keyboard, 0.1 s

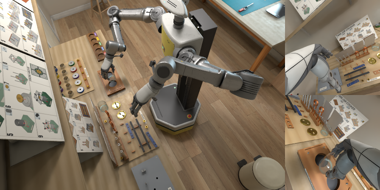R -346 1117 872, 0 100 0, -58 0 -82, 57, tips 12 12 134, 26 85 135, 7 87 135, -11 79 131. L -58 775 416, 0 100 0, 84 0 55, 104, tips 9 10 133, 25 -112 135, 6 -113 135, -11 -113 131. Base. Camera 2061, -7 85 52, 100 8 0

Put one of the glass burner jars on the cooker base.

R> a9 w14 x15
